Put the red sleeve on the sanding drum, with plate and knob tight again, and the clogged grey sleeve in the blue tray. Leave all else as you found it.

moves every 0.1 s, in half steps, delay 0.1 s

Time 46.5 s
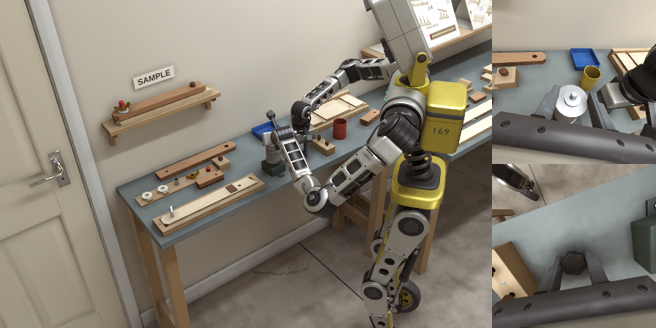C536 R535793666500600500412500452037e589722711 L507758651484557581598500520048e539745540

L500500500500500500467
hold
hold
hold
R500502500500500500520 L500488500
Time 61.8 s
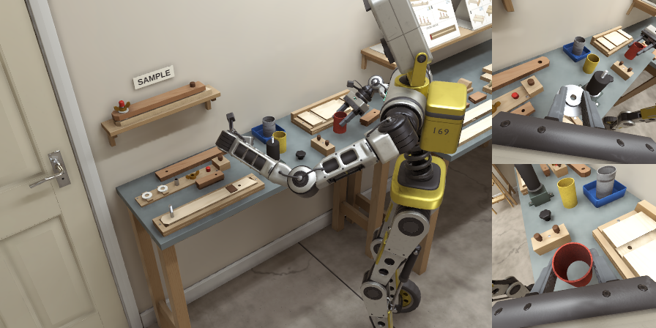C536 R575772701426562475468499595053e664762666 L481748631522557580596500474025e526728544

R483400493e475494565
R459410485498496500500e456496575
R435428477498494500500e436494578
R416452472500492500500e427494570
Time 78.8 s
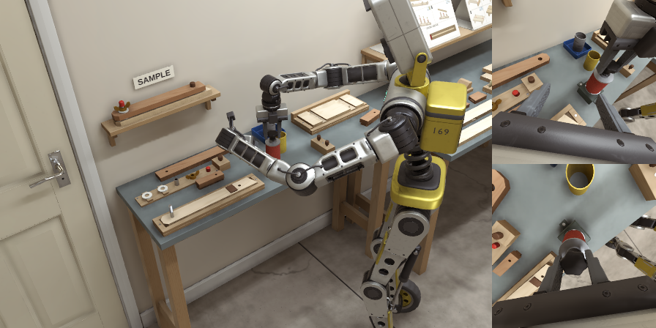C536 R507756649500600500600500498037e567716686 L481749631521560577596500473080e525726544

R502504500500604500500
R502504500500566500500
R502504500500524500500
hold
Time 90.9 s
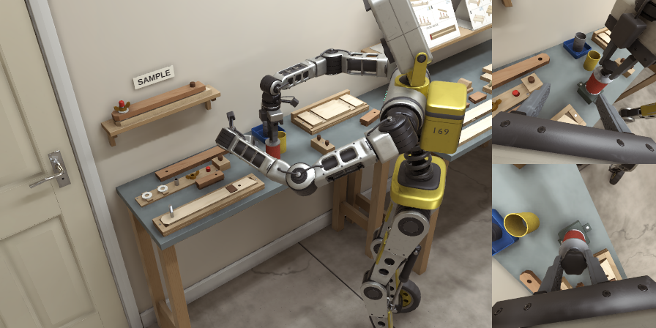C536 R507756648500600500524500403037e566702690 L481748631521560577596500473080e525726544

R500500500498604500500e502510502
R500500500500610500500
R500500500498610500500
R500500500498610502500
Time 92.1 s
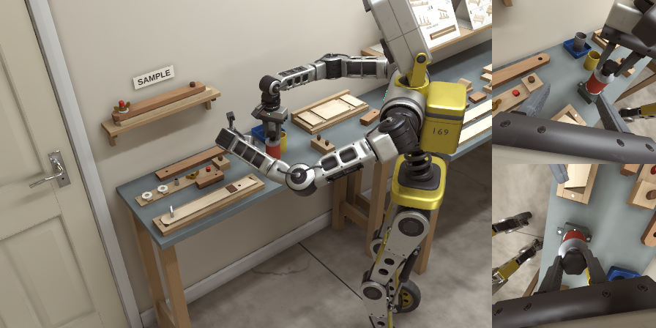C536 R507756648501600500418501557037e566707689 L481749631521560577596500473080e525726544

R502500500502610502500
R502500500502610502500
R502500500502610502500
R502500500502610502500
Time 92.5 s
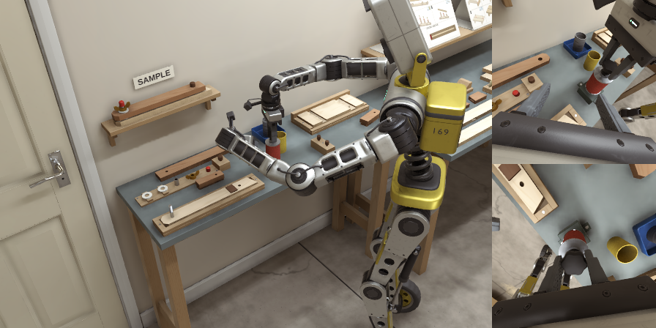C536 R507756648501600499487501599037e566708689 L481748631521560577596500473080e525726544

R504500499502610502500
R504500499502610500500
R504500499502610500500
R502500500502610500500e501518492
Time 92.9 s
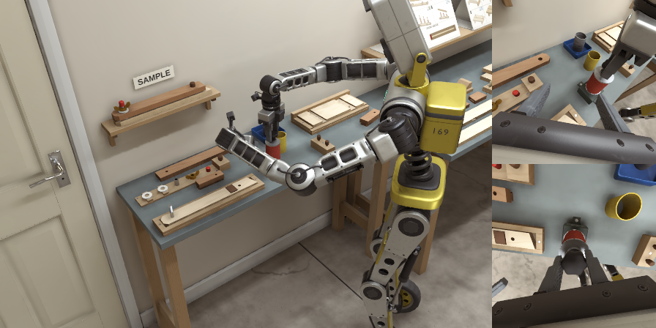C536 R507756649500600499565501576037e567710689 L481749631521560577596500473080e525726544

R502500500502610500500
R502500498502610500500
R502500498500610500500
R502500498500610500500
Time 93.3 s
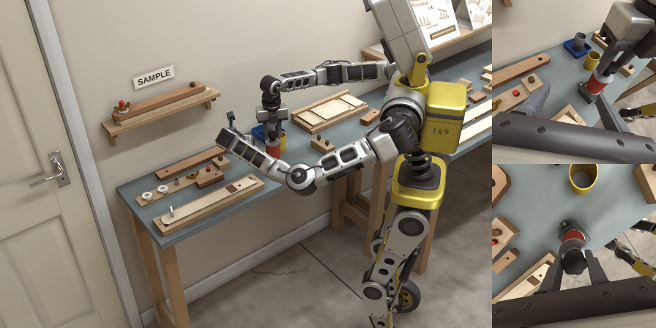C536 R507756649500600500600500503037e567713688 L481748631521560577596500473080e525726544

R502500498500602500500
R502500498500564500500
hold
hold
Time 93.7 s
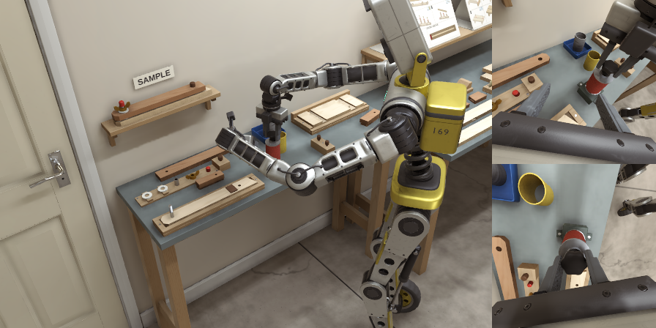C536 R507756649500600500579500439037e567716687 L481748631521560577596500473080e525726544

R502500498500500500500
hold
hold
R502500498500498500517
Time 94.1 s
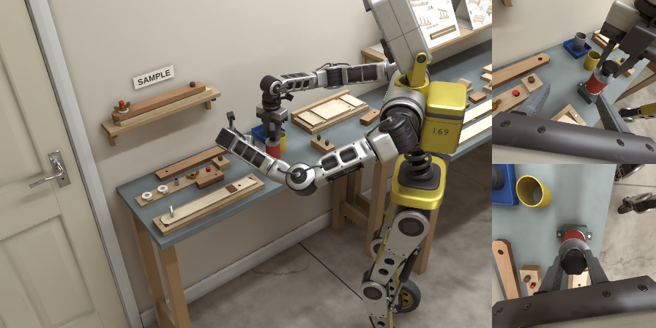C536 R507756649500600500578500437037e567716687 L481748631521560577596500473080e525726544

hold
R500500500
hold
R498500502500492500500
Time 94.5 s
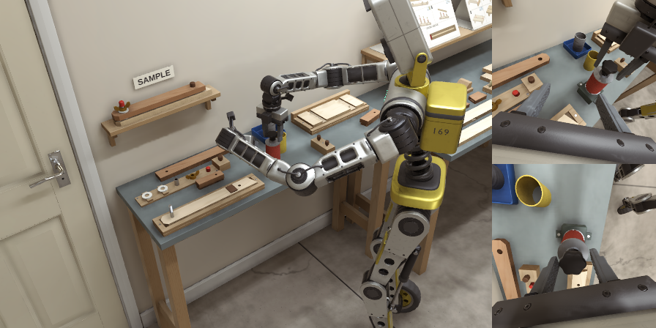C536 R507756648500600500578500438054e567716686 L481748631521560577596500473080e525726544

R500500500500454500500
R500500500500412500500
R500500500502394500500
R500500500502390500500
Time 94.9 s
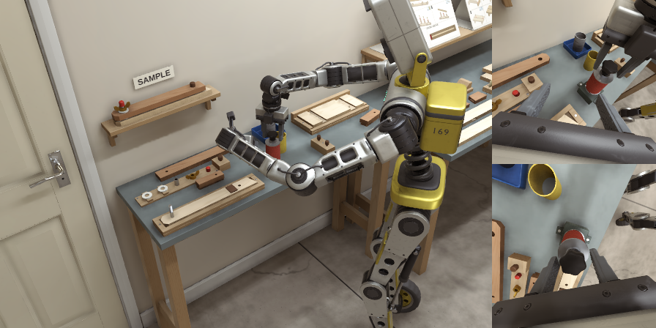C536 R507756648500600500595500468054e567714687 L481748631521560577596500473080e525726544

R500500500500390500500
R500500500500390498500
R500500500500390498500
R500498500500390500500
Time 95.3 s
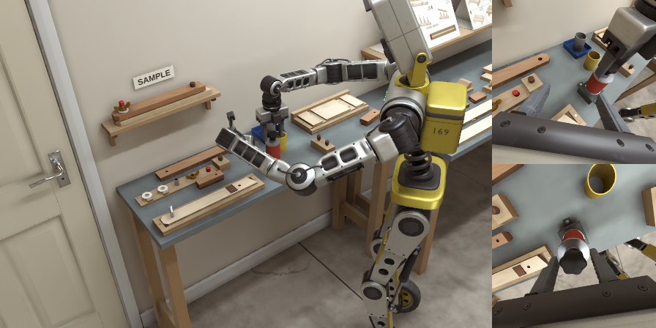C536 R507757648500600500588500548054e567711688 L481748631521560577596500473080e525726544

R500500502500390500500
R500500500500390500500
R498500500500390500500
R500500500500390500500
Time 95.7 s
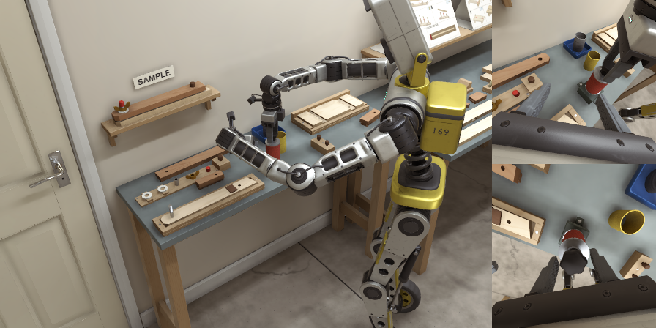C536 R507757648500600500523500597054e566709689 L481748631521560577596500473080e525726544

R500500500500390500500
R500500500500390500500
R500500500500390500500
R500500500500390500500
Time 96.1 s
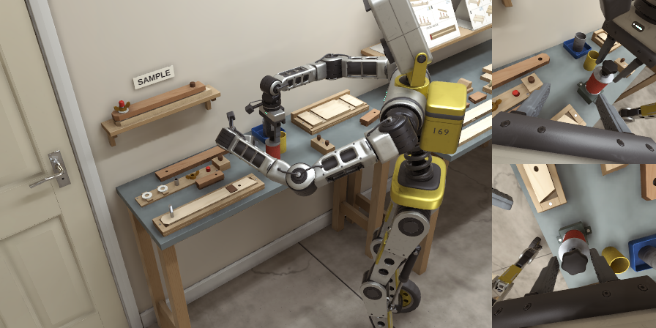C536 R507756648500600500443500582054e566707690 L481748631521560577596500473080e525726544

R500500500500390500500
R500500500500390500500
R500498500502390500500
R500498500502390500500
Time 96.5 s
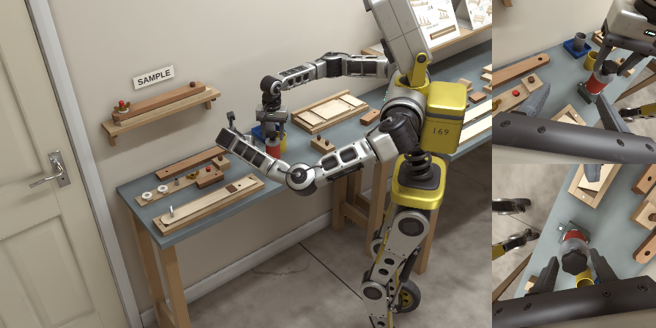C536 R507757648500600500401500513054e566705690 L481748631521560577596500473080e525726544

R500500498500390498500e502502500
R500502500500390498500
R500502500500390500500
R500500500500390500500
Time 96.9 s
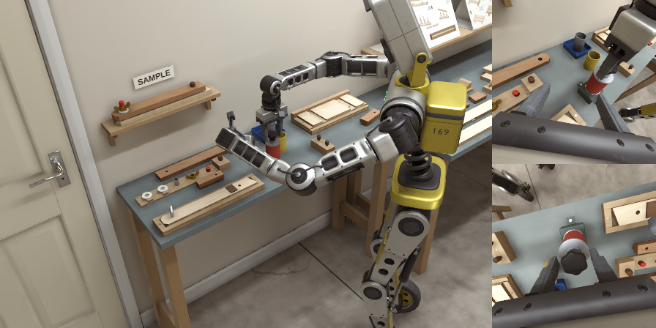C536 R507757648500600500424500435054e566704690 L481748631521560577596500473080e525726544

R500500500500390500500
R500500500500392500500
R500498500500402500500
R500498500502418500500
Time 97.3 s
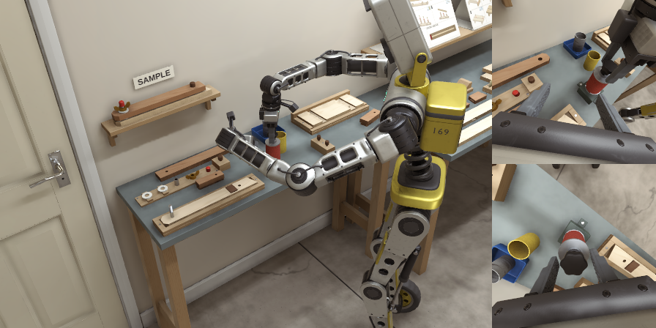C536 R507757648500600500497500400054e566703690 L481748631521560577596500473080e525726544

R500500500502452500500
R500500500500484500500
hold
R500500500500500500460
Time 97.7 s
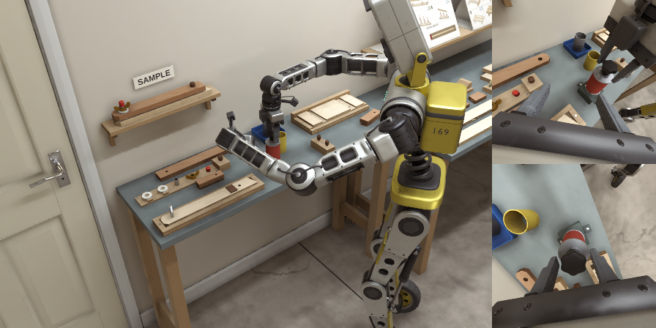C536 R507756648500600500536500407054e566702690 L481748631521560577596500473080e525726544

R500502500500500500460
R500502500500500500460
R500500498500500500490
R500500500500506500490
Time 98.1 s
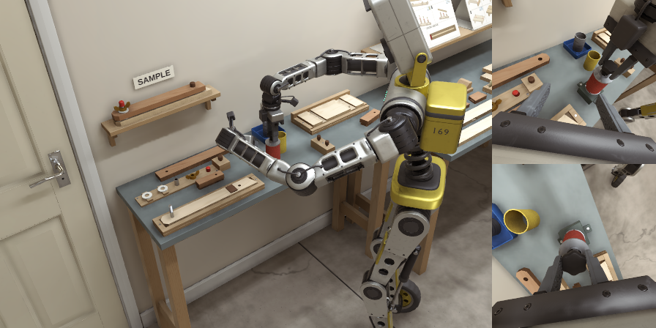C536 R507756648500600500536500407037e566702690 L481748631521560577596500473080e525726544

R500500500500534500490
R500502500500566500500
R500502500498590500500
R500502500498604500500
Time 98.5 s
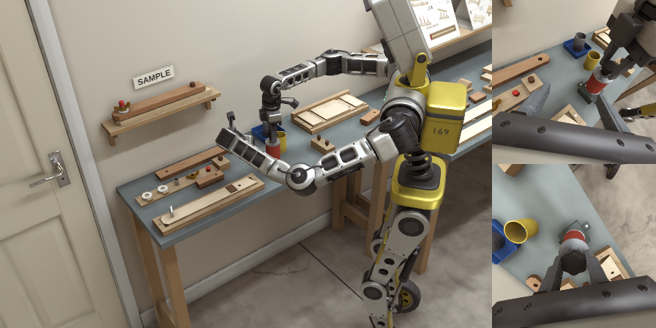C536 R507756648500600500511500401037e566702690 L481748631521560577596500473080e525726544

R500502500498610500500
R500502500498610502500
R500502500498610502500
R500502500498610502500
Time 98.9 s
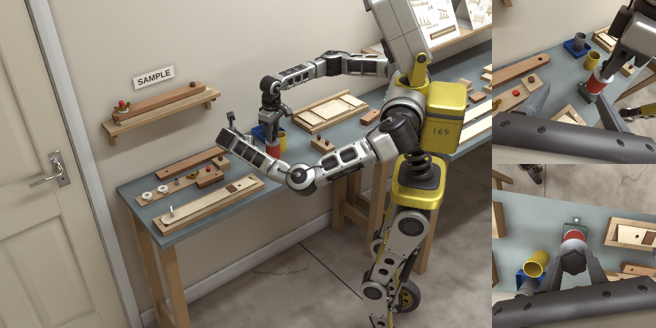C536 R507756648501600500435501424037e566703690 L481748631521560577596500473080e525726544

R500502500498610502500
R500502500500610502500e502514500
R500502500500610502500
R502502500500612502500
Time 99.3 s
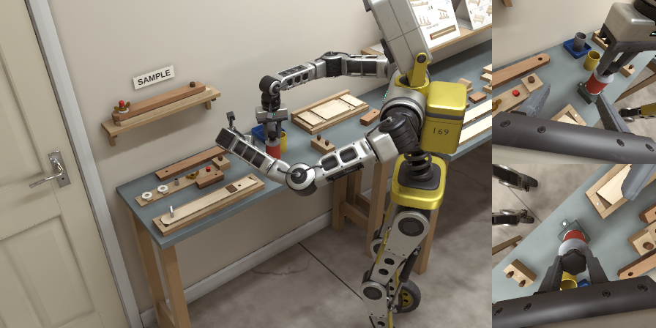C536 R507756648501600500400501497037e566705689 L481748631521560577596500473080e525726544

R502502502500612502500
R502502502500610502500
R502502502502610502500
R502502500502610502500
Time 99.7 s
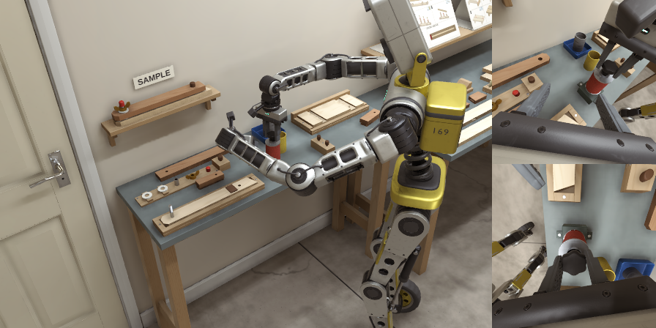C536 R507756648501600499431501572037e566707689 L481748631521560577596500473080e525726544

R502502500502610502500
R502502500502610502500
R502502500502610502500
R502502500502610502500
